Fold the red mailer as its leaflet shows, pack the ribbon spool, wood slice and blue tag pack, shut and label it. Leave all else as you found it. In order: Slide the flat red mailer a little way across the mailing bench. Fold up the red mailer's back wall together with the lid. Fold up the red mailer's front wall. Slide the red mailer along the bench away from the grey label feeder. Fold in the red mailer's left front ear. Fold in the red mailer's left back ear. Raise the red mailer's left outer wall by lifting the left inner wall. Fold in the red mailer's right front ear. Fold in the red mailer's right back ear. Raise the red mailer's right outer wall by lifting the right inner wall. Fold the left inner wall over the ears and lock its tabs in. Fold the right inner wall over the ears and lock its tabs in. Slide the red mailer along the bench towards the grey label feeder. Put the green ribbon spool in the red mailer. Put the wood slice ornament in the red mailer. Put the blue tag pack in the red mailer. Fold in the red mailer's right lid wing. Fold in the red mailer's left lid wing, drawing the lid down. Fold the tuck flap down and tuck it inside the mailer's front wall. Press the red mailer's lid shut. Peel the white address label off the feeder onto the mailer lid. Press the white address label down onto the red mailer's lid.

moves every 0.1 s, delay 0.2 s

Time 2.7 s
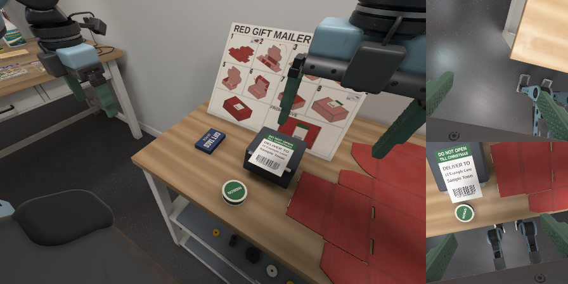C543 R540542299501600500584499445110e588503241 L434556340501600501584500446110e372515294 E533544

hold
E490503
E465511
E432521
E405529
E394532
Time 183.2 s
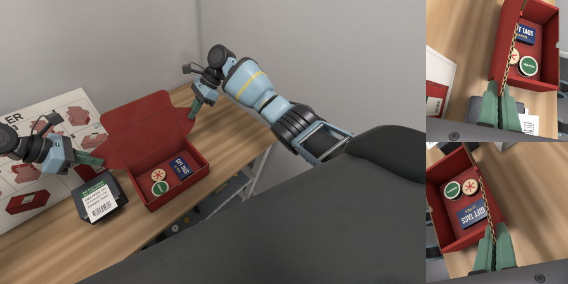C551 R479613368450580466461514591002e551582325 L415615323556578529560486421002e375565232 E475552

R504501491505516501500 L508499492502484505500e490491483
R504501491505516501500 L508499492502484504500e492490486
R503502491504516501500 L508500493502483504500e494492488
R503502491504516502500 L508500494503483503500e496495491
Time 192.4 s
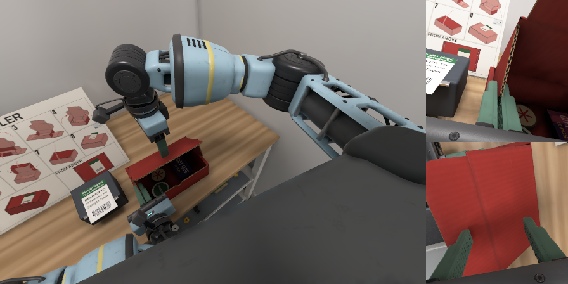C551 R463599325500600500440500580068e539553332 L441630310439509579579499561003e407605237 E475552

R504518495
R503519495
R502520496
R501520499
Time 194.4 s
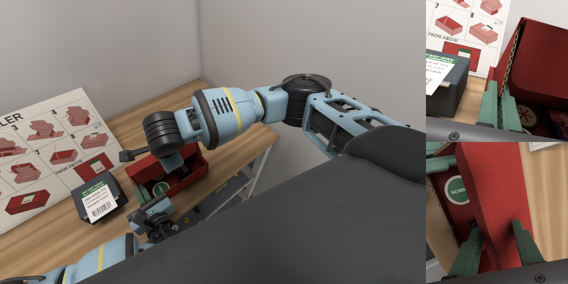C551 R463618326476592532444460573040e550564332 L441630310438509578578499562003e407605237 E475552

hold
hold
L501500499501501500510
hold
hold
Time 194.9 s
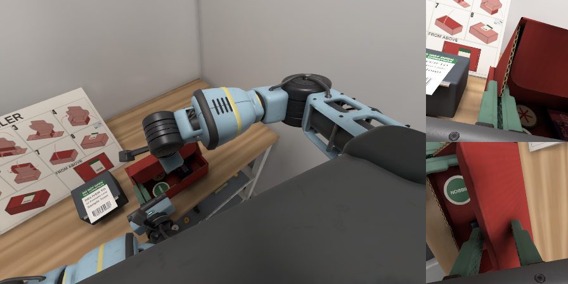C551 R463618326476592532444460573038e550564332 L441630310438510578578499562004e407605237 E475552

R500500499
L505500492e504507492
L517498477e512519478
R501502499502501501500 L521497470e515524472
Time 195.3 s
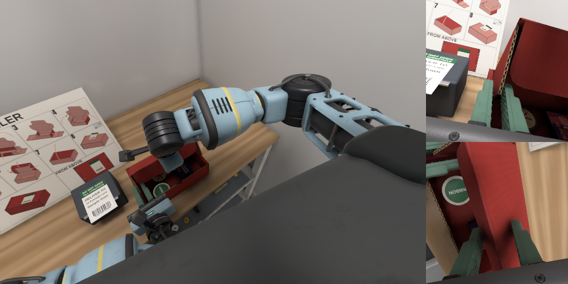C551 R463618326476592532444460573038e550564332 L441630310439509579579498561013e407605237 E475552

R502506498505501504500 L515497475e512519474
R503509497507500505500 L504497482e505512477
R503511497508500506500 L493496484e496507476
R503512497509500507500 L482495481500500500519e488505467
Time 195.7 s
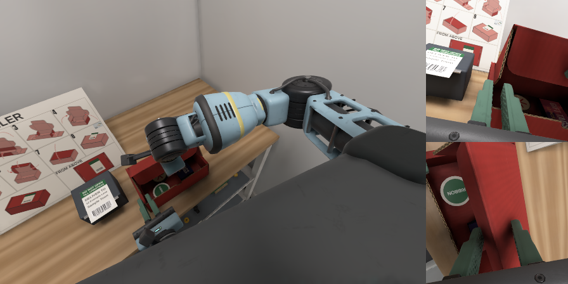C551 R463619326472588537446453570038e551566331 L448628299439509579579499561013e412614224 E475552

R504513497509500507500 L472493476e483503455
R503512497509500507500 L467491473e478496453
R503512497508500506500 L465491472e473488462
R502511498508500506500 L472493478e476486475
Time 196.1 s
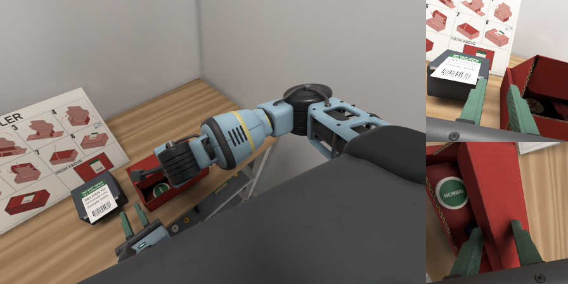C551 R464623324464580547451440564038e554570330 L440626290439510579579499561032e408615212 E475552

R502511499508501505500 L487497490
R502508500506501504500
R501505500 L501501501500499500500
hold
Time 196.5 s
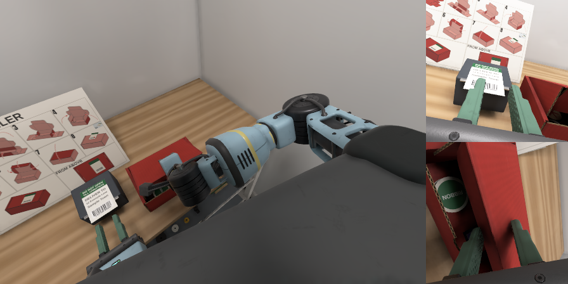C551 R465627323457570557457429556038e555575329 L431623282439509579579499561032e398610200 E475552

hold
hold
R502503499494500495500 L498500499495501506500
R504503497487500491508 L497501499490502512500
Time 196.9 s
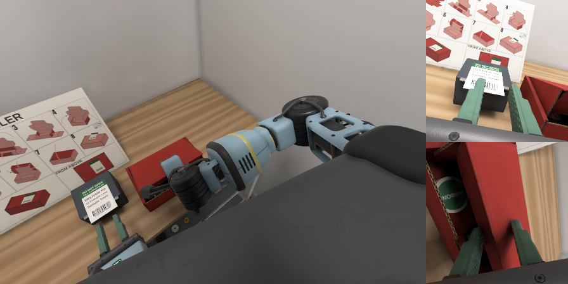C551 R465628323456569557458428555038e556577328 L431624283439509579579499562032e399611200 E475552

R504503496485500489500 L496502499488502515500
R504503495485500488515e494487504 L497503499488502515500e494495504
R504503494485500488500 L497503500487502514500
R504502495485500489506 L497503500487502514500
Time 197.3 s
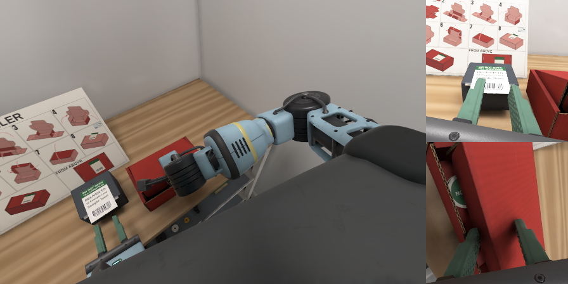C551 R467629321466583544450444566054e555574329 L430624282439510579579521558032e398610200 E475552

R504504495484500489500 L498504500488502514500e500501495
R503503496484500489500 L498504500488502514500e502502493
R502505497485500488500 L498504500488502515500
R501506498485500489500 L499504501488503515500
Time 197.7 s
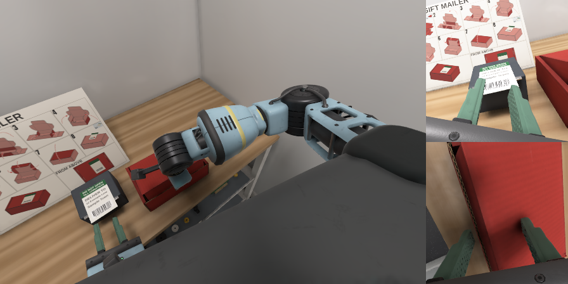C551 R469630319484596521442473577063e551570330 L428626282439512578572550548032e397609200 E475552

R501508498486500490500 L499505501488503514500
R501509498489499492500 L498504501487502514500
R500511499494500495500 L498504501488502514500
R500511500 L499504501488502514500e498498507
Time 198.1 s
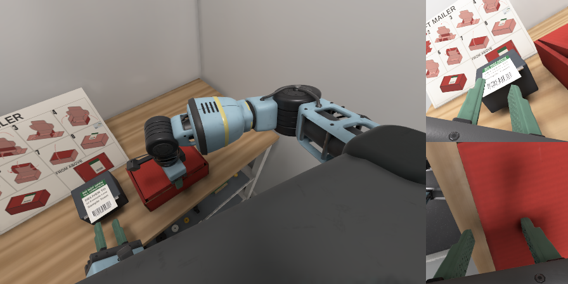C551 R469633318498600502439497579062e546570329 L428628282439514578560573534032e396608201 E475552

R500507500 L499504501488502514500e498498508
R500504500 L499504501488502514500e501501501
L499504501488502514500e504504495
L499504501488502514500
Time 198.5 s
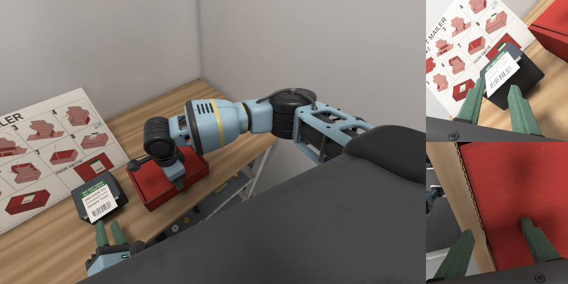C551 R469635318500600500440500580062e545571329 L427629283439515578546587519032e395607203 E475552

L499504501487502515500
L498504501487502515500
L498504501488502514500
L499504501489502513500e503503496
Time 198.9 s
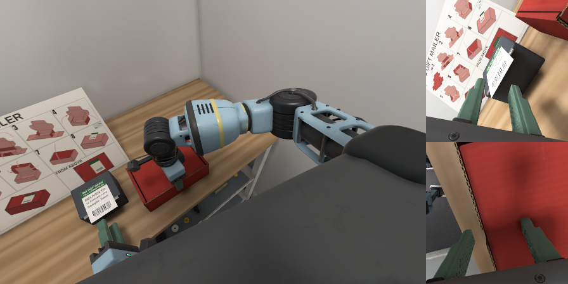C551 R469635318500600501440499580062e545571329 L427631283438517576526597500032e396608203 E475552

L500503500493501508500e504504493
hold
hold
R500491500 L493504509
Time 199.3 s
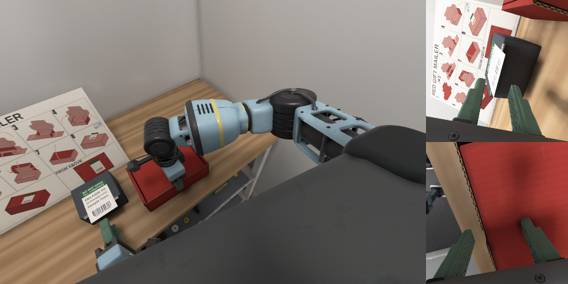C551 R469635318500600501440499580062e545571329 L426632283437517575511598487032e397609202 E475552

R500483500 L486507517
R500485501 L486506518
L489504514500501500500
R500500500 L491502511
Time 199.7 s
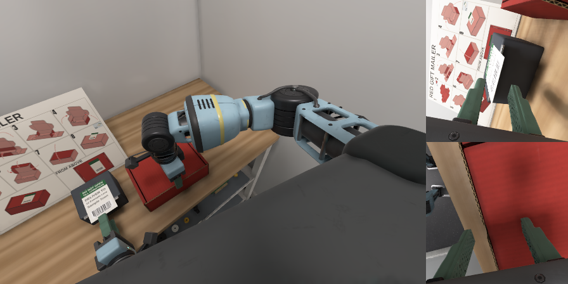C551 R469631318500600500440500580062e545570329 L423634288436517575511598487032e396609203 E475552

L492501509
L495501506
hold
hold
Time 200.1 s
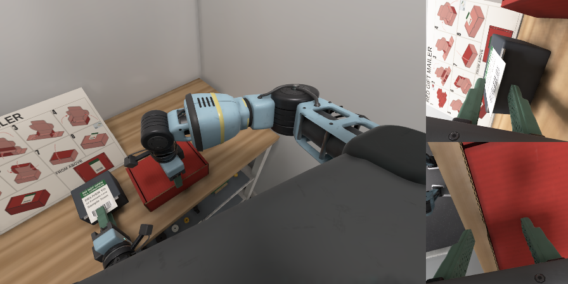C551 R469630318500600500440500580062e545569329 L419635292437517576511599487032e395607205 E475552

L500500500500500500496
hold
L500500500500500500496
hold
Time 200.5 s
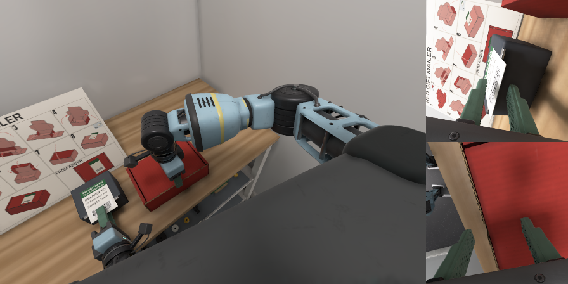C551 R469630318500600500440500580062e545569329 L419635292437517576511599487028e395607205 E475552

L500500499500500500496
hold
L500500500500500500496
hold
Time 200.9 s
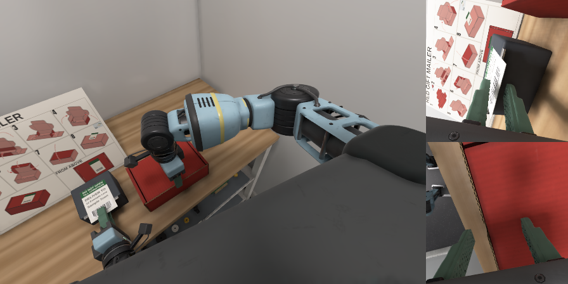C551 R469630318500600500440500580062e545569329 L419635292437517576511599487020e395607205 E475552

L500500500500500500496
hold
L500500500500500500497
hold
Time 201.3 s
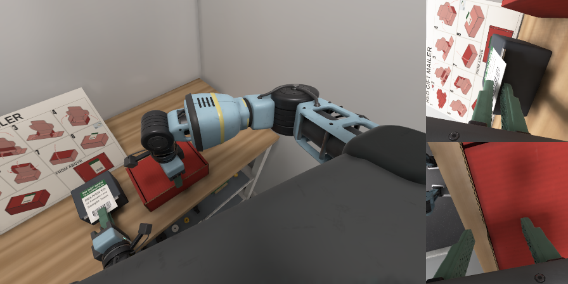C551 R469630318500600500440500580062e545569329 L419635292437517576511599487012e395607205 E475552

L501500500500500500497
hold
hold
hold
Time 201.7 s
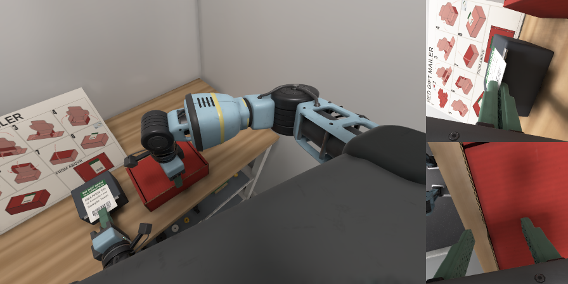C551 R469630318500600501440500580062e545569330 L419634292437516576511599488002e395607205 E475552

hold
R500493501497507500500 L509489489
R500487503495514500500e503494503 L517475480e499500497
R501486506496517501500 L519473480
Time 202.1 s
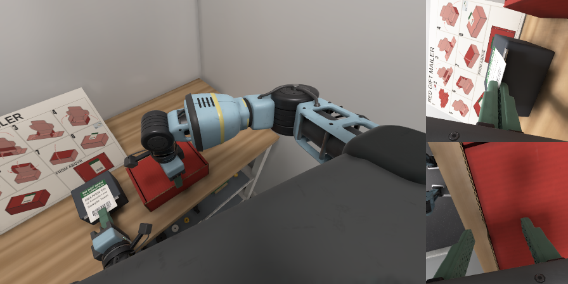C551 R469630318500600500441500580062e545569329 L419634292437516576510599488001e395607205 E475552

R501489509496517501500 L513478492
R501494512495517500500 L514486504
R501496514495517500460 L519491513
R501497514495517501460 L526495522500501500500
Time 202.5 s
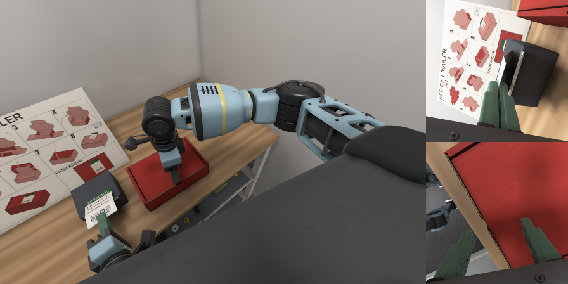C551 R469624322498600492466507594062e547567330 L427623287437517576511598487000e396608205 E475552

R501497515495518501460 L533497529e534518520
R502498514495517501460 L536499533500502500500e541519519
R501498514496517501472 L537500534e539514525
R501499514496517500500 L536500534
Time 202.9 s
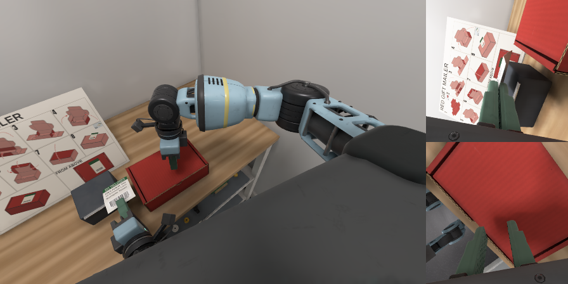C551 R470623327494599486488513598021e549568331 L438622297438518576511598486000e405613212 E475552

R500497515495517500500 L537499535500502500500
R500497515495517501500 L537499535
R501498515496517501500 L537499534500502500500e535497531
R501498515496517501500 L537499534e535494530
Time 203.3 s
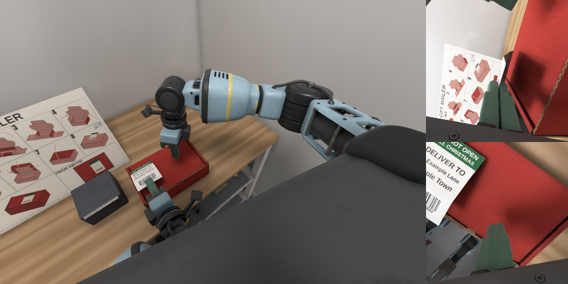C551 R470622333490598482513520597000e552569331 L454622312440518578511598486000e422618224 E475552

R501498515495517501500 L534499532500502500500e533493526
R500498514495517500500 L521500520e520495515
R500498514495517500500
R500496515496517501500
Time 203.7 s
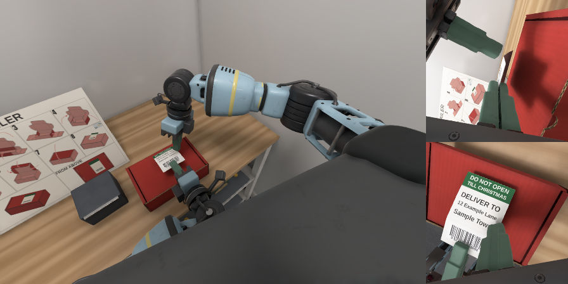C552 R470621341483596478540527588000e554569330 L469622327441517579510598486000e439615238 E475552

R501497515496517501500
R501498516495517501500
R500498516495517501500
R500497515495517500500 L500500500
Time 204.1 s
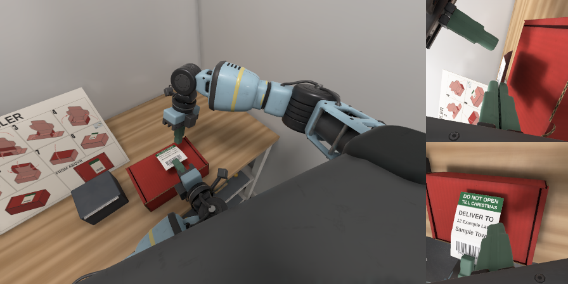C551 R471620346477594477558532575000e555570331 L469622327441518579510598486000e439615238 E475552

R500497514496516500500e503497501
R500499509498510500500
R501500503499504500500
hold
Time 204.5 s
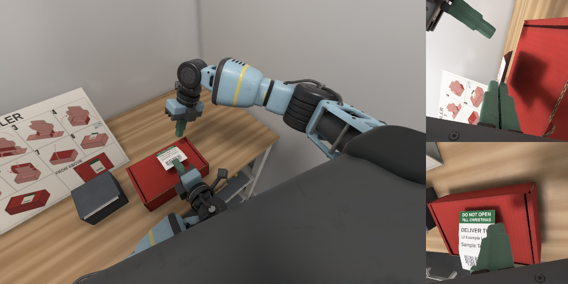C551 R471619353471593477574537556000e556569331 L469622327441518579510598486000e439615238 E475552

hold
R485506489 L500509499
R471512479 L501517497500499500500
R467514476 L501521496
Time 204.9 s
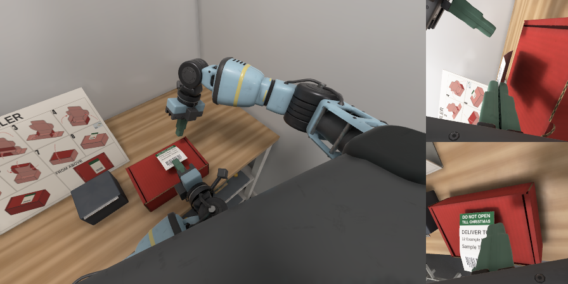C551 R470619353470593478575537555000e556569331 L469622327441518579510598486000e439615238 E475552

R472512480 L502519498
R482513486 L501512499
R490514492
R495514496
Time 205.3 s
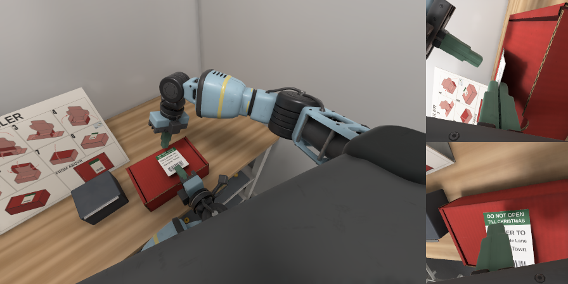C551 R458625343470593477575537555000e547573328 L469630326441518578510598486000e441617236 E475552

R498515499
R500515500
R500513500
R500507500
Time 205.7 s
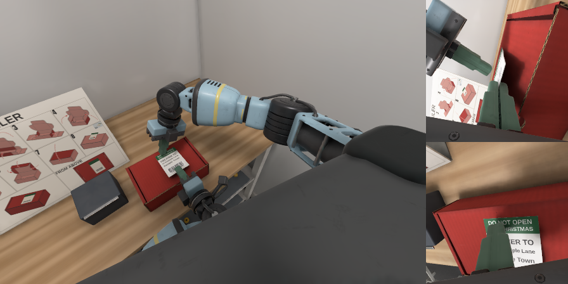C551 R456632341470593477575537555000e544576326 L469631325441518579511598486000e441617236 E475552

hold
hold
L501499499501500500509
L503498497500500500500
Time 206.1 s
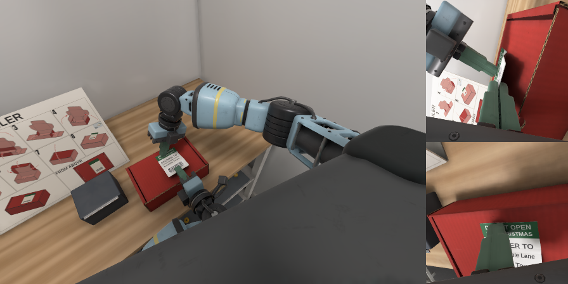C551 R455634342470593477574538555000e544577326 L469631325441518579510598486000e441617236 E475552

L511497486497500498500
L520497475494501495500
L519500475491501493500e508505490
L513505482489500493500e507503493
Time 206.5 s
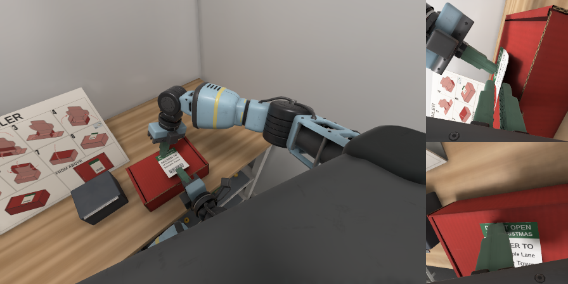C551 R456634341470593477574538555000e544577326 L473630321441521578513598483009e442617235 E475552

L507513491489499493500e506502495
L502519498491500493500
R500502500 L497519505492500494500
R501502499 L493515509494500495500
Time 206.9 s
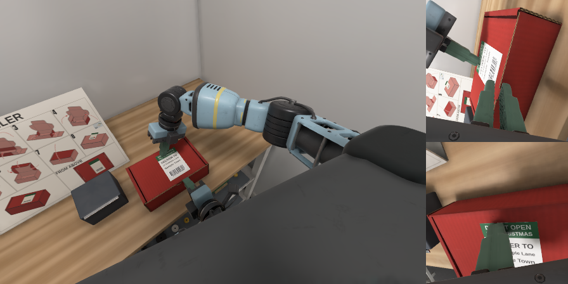C551 R455634342470593477574538555000e544577326 L478633315445539574523592469009e445619231 E475552

R505502494e508499502 L495508507
R509502488 L498503503
R512503483
R513503483 L499502501499500500500
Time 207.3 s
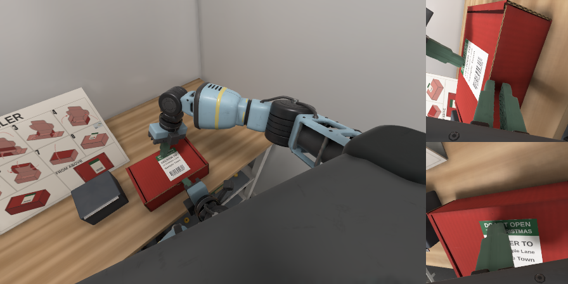C551 R457634340470593478574537555000e545577326 L476638317447547571528588463009e445619231 E475552

R513503484
R512503484
R512503483
R512503483
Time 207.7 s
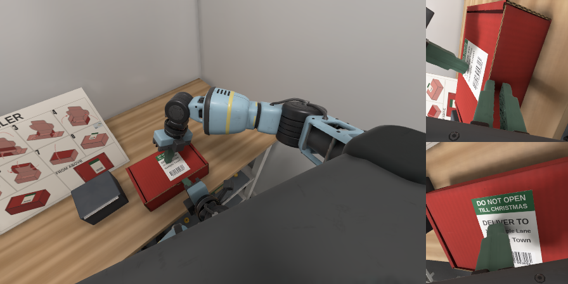C551 R461634334469593478574538555000e552578327 L476638317447547571528588463009e445619231 E475552

R512503483
R512503484
R512503484
R512503485
